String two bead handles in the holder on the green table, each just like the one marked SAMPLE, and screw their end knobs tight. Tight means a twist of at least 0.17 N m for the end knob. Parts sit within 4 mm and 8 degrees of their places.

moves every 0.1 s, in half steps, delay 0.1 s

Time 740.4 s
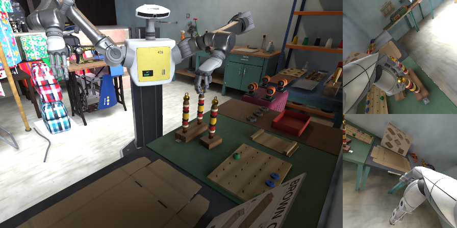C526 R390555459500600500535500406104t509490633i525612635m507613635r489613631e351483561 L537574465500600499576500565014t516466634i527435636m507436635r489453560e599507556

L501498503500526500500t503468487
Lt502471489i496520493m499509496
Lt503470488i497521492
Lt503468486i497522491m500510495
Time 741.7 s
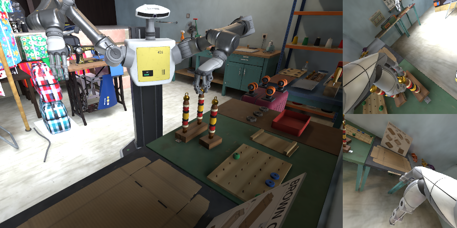C526 R390555459500600500535500406104t509490633i525612635m507613635r489613631e351483561 L537574465500600499585500553021t515469634i526429637m506434635r489453560e600512553

Lt499503500i500497499m501493501
Lr500502507
hold
Lt500499500i500501500m500501500r500500503
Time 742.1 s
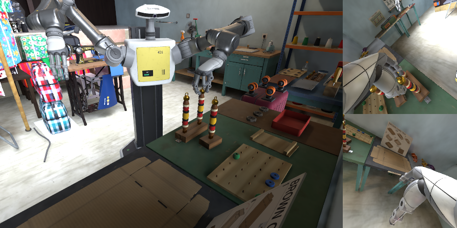C526 R390555459500600500535500406104t509490633i525612635m507613635r489613631e351483561 L537574465500600499585500553032t515474634i525425636m507426635r489456568e600512553

Lr500500502
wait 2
L501488503t500503500i500497500m500496500
L501474503t499506500i500493500m500493500
L500458504t499508500i500492500m500491500e492482503
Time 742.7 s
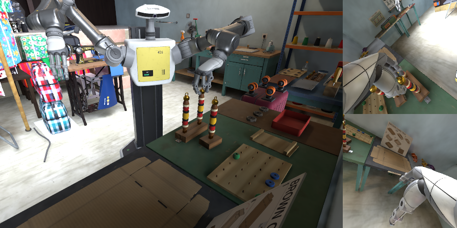C526 R390555459500600500535500406104t509490633i525612635m507613635r489613631e351483561 L537573465500600499585500553031t515473634i525426636m507426635r489456571e600512553

L499450506
L499452520
L497460539
L494470568
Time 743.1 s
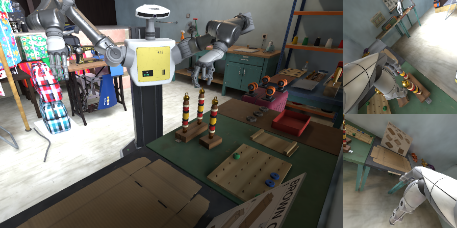C526 R390555459500600500535500406104t509490633i525612635m507613635r489613631e351483561 L537564466500600499585500553047t513481634i525418636m507417635r489456571e599508555

L492478590e521480563
L493484597502500501500e522482570
L493486588e517486561
L494492564
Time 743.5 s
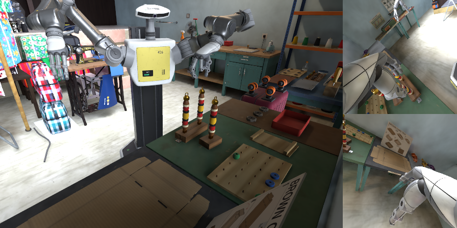C526 R390555459500600500535500406104t509490633i525612635m507613635r489613631e351483561 L535559482500600499585501553047t513481634i525418636m507417635r489456571e603504568

L496496540
L499498520
hold
hold
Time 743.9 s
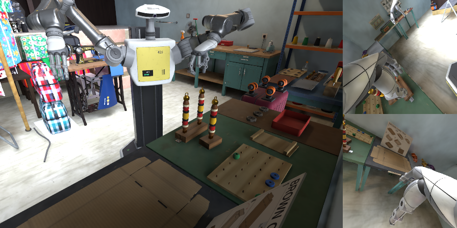C526 R390555459500600500535500406104t509490633i525612635m507613635r489613631e351483561 L534558491500600499585500553047t513481634i525418636m507417635r489456571e605503575

hold
hold
hold
hold
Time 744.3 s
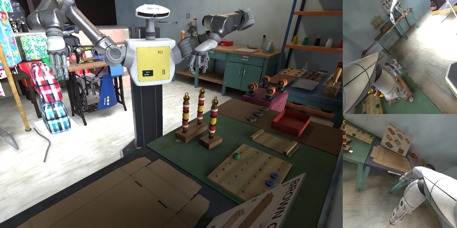C526 R390555459500600500535500406104t509490633i525612635m507613635r489613631e351483561 L534558491500600500585500553047t513481634i525418636m507417635r489456571e605503575

hold
hold
hold
hold
